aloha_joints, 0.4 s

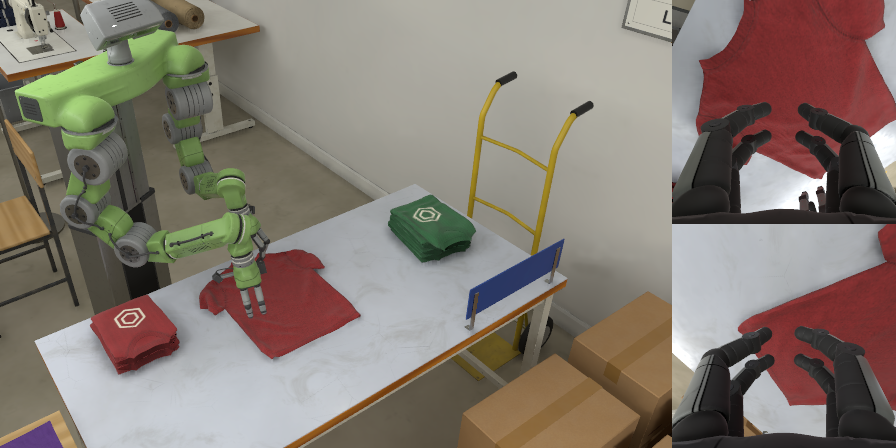R joints -13 -25 61 79 127 132 14, 468 -132 101, 18 -4 -98, -61 78 -15, 24, tips 18 -20 147, 18 20 146, -18 20 147, -18 -20 147. L joints -33 -38 51 106 120 139 -12, 348 59 105, 21 -1 -98, 96 19 20, 29, tips 19 23 147, 18 -22 147, -18 -23 146, -18 22 146. Torso joints 736. Base. Camera 1244 -1276 1322, -35 75 -57, 91 42 -1
[-0.568, -0.660, 0.885, 1.857, 2.098, 2.431, -0.215, 0.23, 0.019, 0.023, 0.147, 0.018, -0.022, 0.147, -0.018, -0.023, 0.146, -0.018, 0.022, 0.146, -0.219, -0.438, 1.058, 1.379, 2.216, 2.302, 0.247, 0.19, 0.018, -0.020, 0.147, 0.018, 0.020, 0.146, -0.018, 0.020, 0.147, -0.018, -0.020, 0.147, 0.736, 0.000, 0.000, 0.000]

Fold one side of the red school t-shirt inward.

[-0.704, -0.636, 0.900, 1.824, 2.025, 2.537, -0.059, 0.23, 0.019, 0.022, 0.146, 0.018, -0.022, 0.147, -0.018, -0.023, 0.147, -0.018, 0.023, 0.147, -0.138, -0.324, 1.008, 1.316, 2.227, 2.358, 0.433, 0.19, 0.018, -0.021, 0.147, 0.018, 0.021, 0.147, -0.018, 0.021, 0.147, -0.018, -0.020, 0.147, 0.736, 0.000, 0.000, 0.000]
